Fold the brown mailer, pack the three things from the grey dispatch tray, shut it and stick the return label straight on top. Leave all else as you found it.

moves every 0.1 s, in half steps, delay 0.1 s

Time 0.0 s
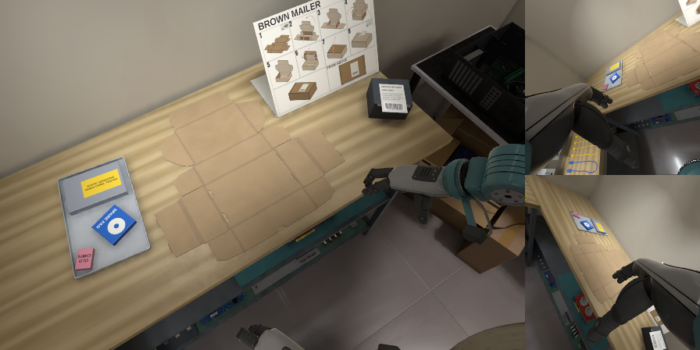C560 R558653321500600500418500558096t515488623i521606624m504606625e639583276 L500650255500600500582500442096t515512623i521394624m504394625e505609169

hold
Lm500502500
Li498500500m500519499
Li496500500m500544485
Li495500500m501556462
Lm502542456
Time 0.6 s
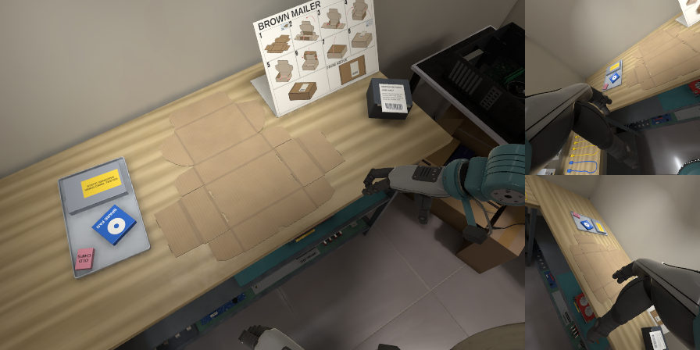C560 R558653321500600500418500558096t515488623i521606624m504606625e639583276 L500650255500600500582500442087t515512623i518395624m504426618e505609169

Li498500500m502519468
hold
Lm500502493
Lm500500495
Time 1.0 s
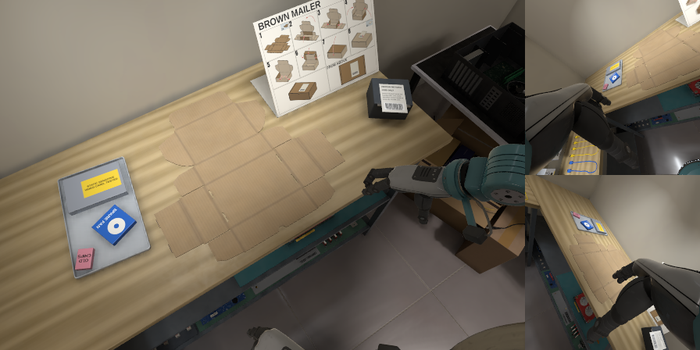C560 R558653321500600500418500558096t515488623i521606624m504606625e639583276 L500650255500600500582500442072t515512623i516395624m506456579e505609169

Rm500498500
Ri498500500m500481499
Ri496500500m500456485
Ri495500500m501444462
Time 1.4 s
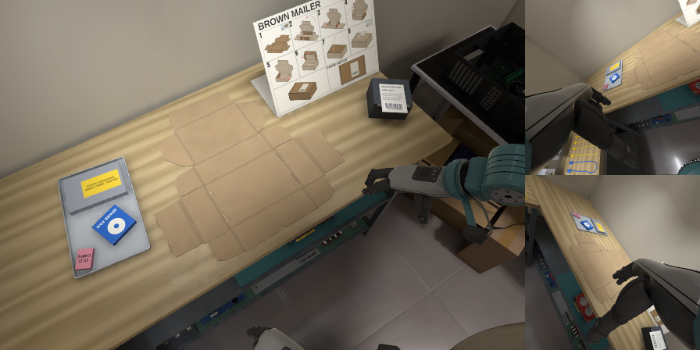C560 R558653321500600500418500558096t515488623i520606624m504595625e639583276 L500650255500600500582500442072t515512623i516395624m506456575e505609169

Rm502457456
Ri498500500m502481468
hold
Rm501499493
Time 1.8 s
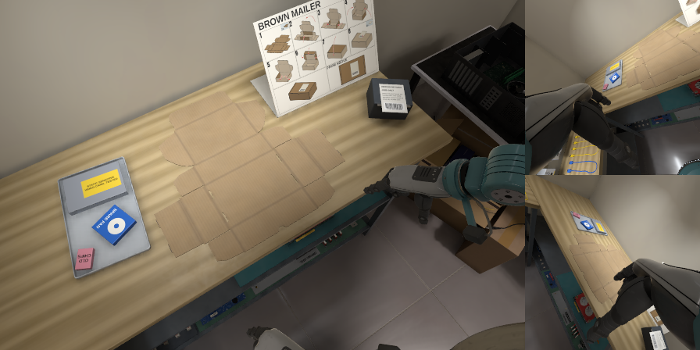C560 R558653321500600500418500558071t515488623i516604624m506544580e639583276 L500650255500600500582500442072t515512623i516395624m506456575e505609169

Ri499499500m500500495
R478494499500488500500t500506501i499494501 L479494496500512500500t500494501i499506501
R446482499499470503500t500511501i500489501 L448486491502530499500t500489501i499511501
R421474500499456503500t500512501i500486499 L426480488503544501500t500488501i500511501
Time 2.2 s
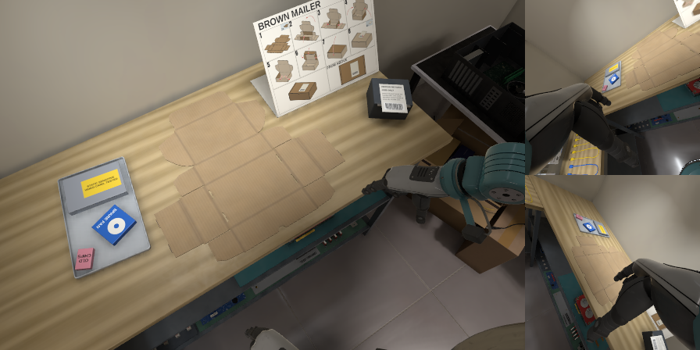C560 R555652321500600500415500553066t515491624i515601625m506544575e639583278 L497649254500600500578500437067t515509624i515398625m506456574e503609168

R417474500499452503500t500511499i500487493 L418478485503548501500t500489499i500512495
R418474499499452503500t500511494i500487486 L419476484503548501500t500490494i500513488
R420474498499452503500t500513486i501488485 L422476485504548500500t500488487i501514483
R420472498498452504500t500511484i500497492 L422476485503548498500t500489484i501509487
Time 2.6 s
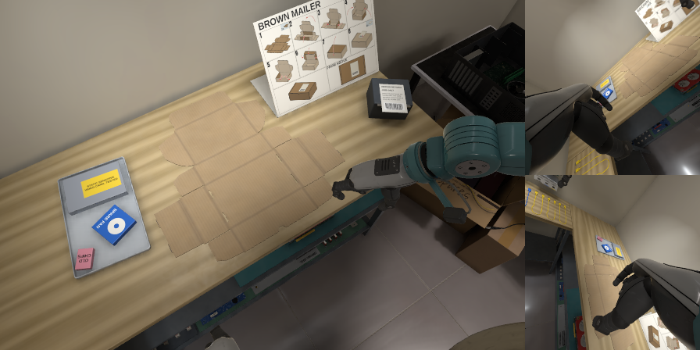C560 R537647320498600500402498521041t515507621i515582615m506544574e631580298 L480645251499600502552502415042t516494621i515417617m506456574e485603158

R419472501498452504500t500504491i501497495 L420476486502548499500t500495491i501503494
R418474502498454504500t500504494i500499498 L419478484502548499500t500495493i500501498e412428472
R417474500499454505500t500504500i501496499m500500499 L421478483503546498500t500495498i500503499m500500499e420424477
R417472497500452504500t500501498i500499500m500499500 L421478483503546498500t500499498i500501500m500501500e429426486
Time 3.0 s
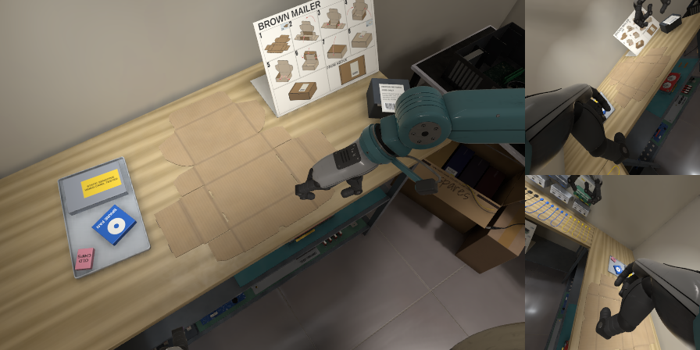C560 R521642320497600498401496487030t516516608i516577608m506544574e616578313 L464640248501600504519504402030t516484608i516423608m506456574e466591151

R417472497499452503500t500503499i500496499m500500499 L422478485502548499500t500498499i500502500e442434496
R418472499499452503500t500500498i499501499m500500501 L420478486503548501500t500501499i500499500
R418472499498452504500i500501500 L419476487503546501500i500499500
R418474499499452503500 L419476484502546499500m500499500
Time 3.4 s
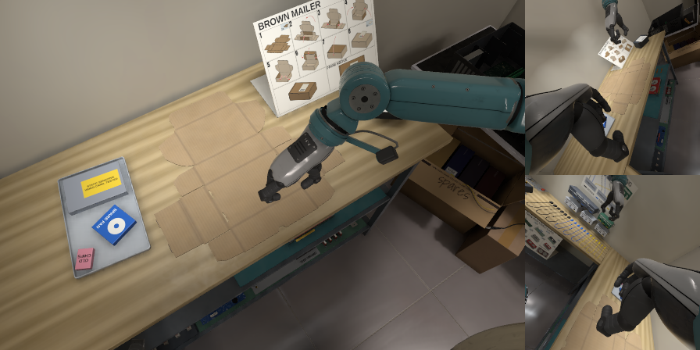C560 R503636319496600496412494453026t516518607i516575607m506544574e597582318 L447635245502600505485506401027t516483607i516424607m506457574e453577149

R417474497500452504500i500501500 L422476485503548498500
R417474497500454504500 L423478487503550498500
R417472500499454503500m500500499 L423478487503550501500
R438478501501464502500 L444482491503536501500
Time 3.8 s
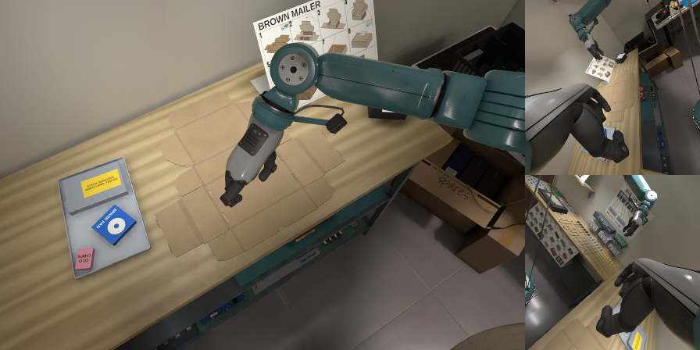C560 R486630318495600493433491426028t516517606i516577607m506544575e572582318 L430630241505600507453508412028t516483607i516424607m506456574e449571157

R472490500 L473490497
L496498498500504500500
hold
hold
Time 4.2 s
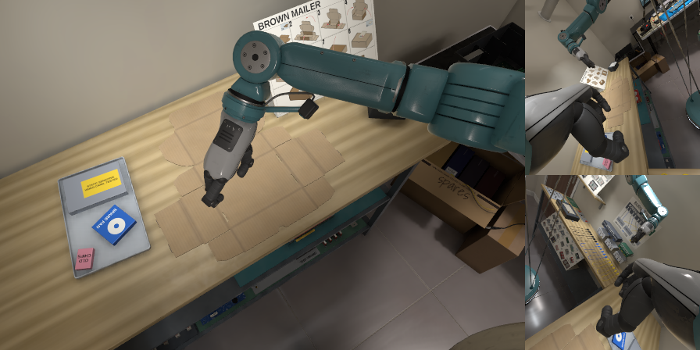C560 R480628318495600493443491419028t516517606i516577607m506544574e558578317 L425628240506600508442509419028t516483607i516424607m506456574e447569164

L498502501498500501500
hold
R498500501
R498500501
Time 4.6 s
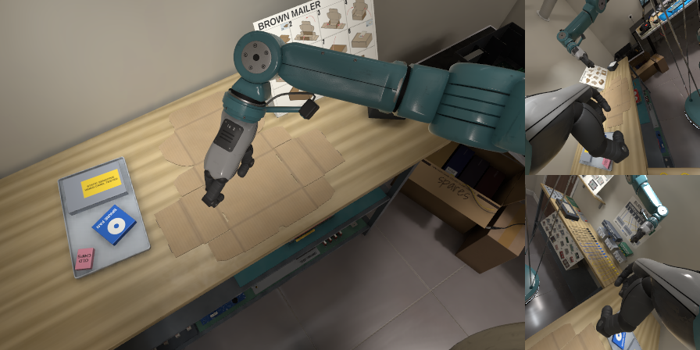C560 R480628318495600493442492419028t516517606i516577607m506544574e559578317 L425628240505600507442509419028t516483607i516424607m506456574e447569164

hold
hold
hold
B503497496
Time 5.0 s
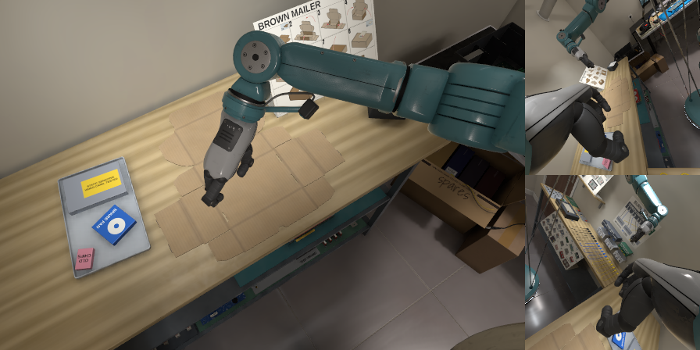C560 R480628318495600493442492419028t516517606i516577607m506544574e558578317 L425628240505600507442508419028t516483607i516424607m506456574e447569164

B511490484
B521481468
B530472454
B537464444
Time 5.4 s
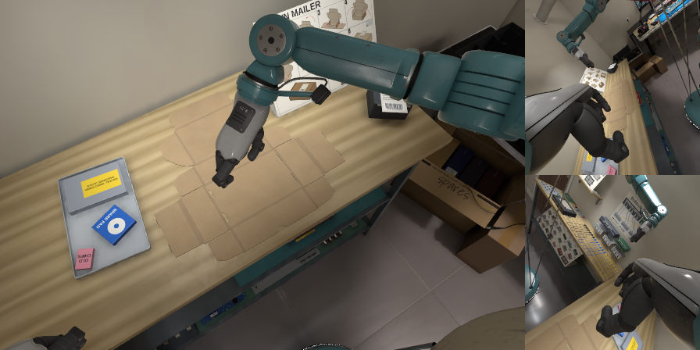C560 R485628330495600494437492423028t516517606i516577607m506544574e562578323 L426628256506600507437509423028t516483607i516424607m506456574e444569175

B542459437
B543458434
B541459435
B538463440
